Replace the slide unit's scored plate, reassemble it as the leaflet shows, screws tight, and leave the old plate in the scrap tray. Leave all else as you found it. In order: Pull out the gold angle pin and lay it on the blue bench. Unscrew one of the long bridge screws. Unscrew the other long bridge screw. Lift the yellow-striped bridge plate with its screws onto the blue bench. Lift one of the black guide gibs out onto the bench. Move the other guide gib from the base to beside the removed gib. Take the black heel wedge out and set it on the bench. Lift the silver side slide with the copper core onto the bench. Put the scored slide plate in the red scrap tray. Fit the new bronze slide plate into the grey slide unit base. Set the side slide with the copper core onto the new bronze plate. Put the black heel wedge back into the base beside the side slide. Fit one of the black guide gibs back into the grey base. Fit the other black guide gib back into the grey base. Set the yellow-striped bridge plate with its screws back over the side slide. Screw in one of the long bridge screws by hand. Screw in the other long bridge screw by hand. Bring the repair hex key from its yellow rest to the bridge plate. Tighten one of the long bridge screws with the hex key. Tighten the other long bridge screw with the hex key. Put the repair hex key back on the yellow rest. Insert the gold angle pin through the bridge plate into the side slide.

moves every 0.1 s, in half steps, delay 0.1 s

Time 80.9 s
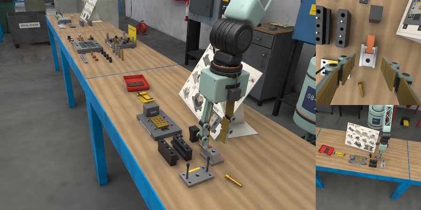C528 R546622428499600502590500543067e611447469

hold
hold
hold
R498524501499502498478
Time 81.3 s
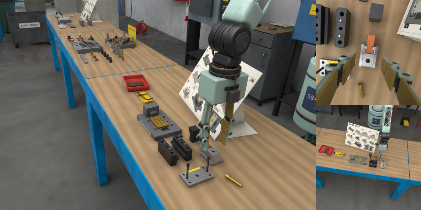C528 R546623428500600500590500543067e610448469

R498546501
R498552501
R502532499
R502514499
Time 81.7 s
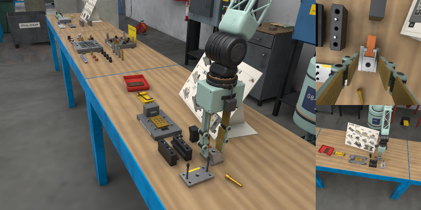C528 R546631428501600500591499542045e606452467

hold
hold
R500498500498500501460
R500500500500500500460
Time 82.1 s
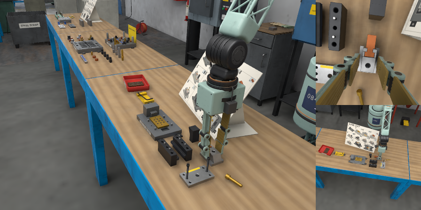C528 R546632428500600500591500542045e606453467

R500500500500500500460
R499500498500500500468
hold
hold
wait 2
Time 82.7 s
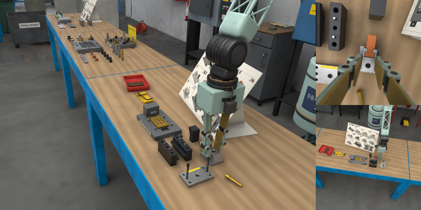C528 R546632428500600500591500542032e606453467

R500486500
R498466501
R496430505
R490404510
R471410531
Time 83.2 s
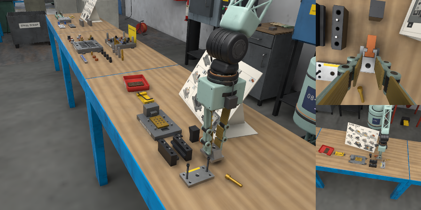C528 R546626428500600500591500542032e608449469

R449438554
R431468575
R422482589
R416486594
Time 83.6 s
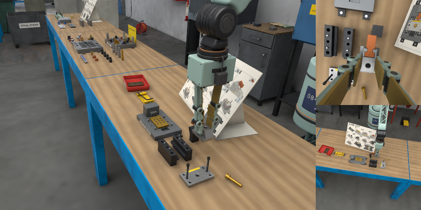C528 R537612438501600499591499542032e608443479

R415488592
R419486591502498504500
R419486591
R419488591
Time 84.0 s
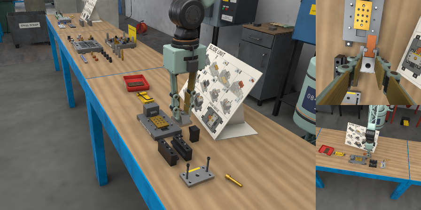C528 R519610457502600499590499543032e599447491

R423496586
R445522563
R468542537
R487552514
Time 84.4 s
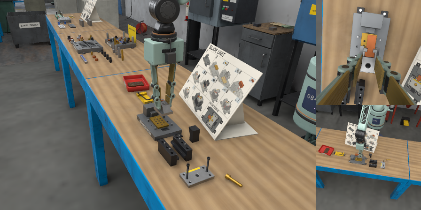C528 R504611474502600498590499543032e590453502

R496544502
R504530498
R504520498
R502506499
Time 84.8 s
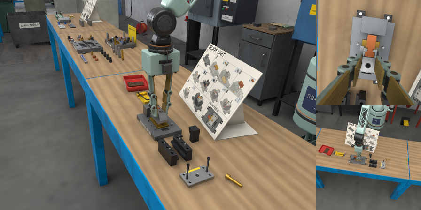C528 R502621476500600499590500543032e586458501

hold
hold
hold
hold
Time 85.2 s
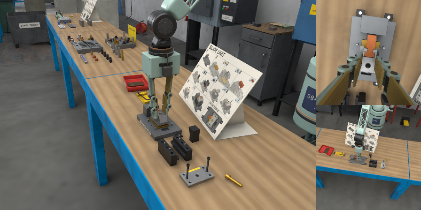C528 R502623476500600499590500543032e586459501

R501496502503502501500
R501502502
R502508499
R502508499
hold
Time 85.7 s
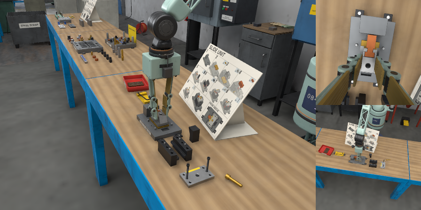C528 R502624476500600500591500542032e586460500

hold
R500500500500500500512
hold
hold
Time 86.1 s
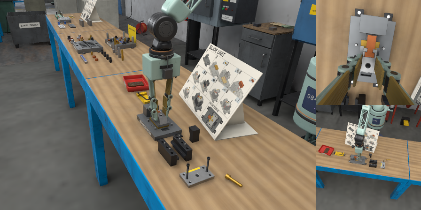C528 R502625476500600500591500542032e585460500

hold
hold
R500502500
R500498500
R500480500
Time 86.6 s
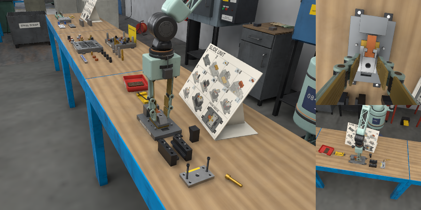C528 R502625476500600500591500542044e585460500

R504458498500500500520
R522446486
R542448469
R569466450
